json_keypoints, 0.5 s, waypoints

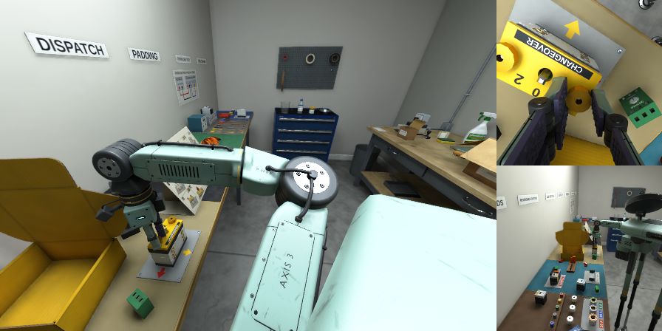R 604 -129 121, 0 0 -100, -91 41 0, 23. Base. Camera 215 -68 525, 57 -65 -50, -75 -66 0
{"arm": {"points": [604.2, -129.1, 240.9, 623.5, -138.2, 120.8, 584.0, -120.4, 120.9]}, "base": [0.0, 0.0, 0.000]}

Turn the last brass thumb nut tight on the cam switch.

{"arm": {"points": [604.1, -128.7, 241.5, 633.4, -127.4, 121.5, 575.2, -130.2, 121.5]}, "base": [0.5, 0.1, 0.000]}
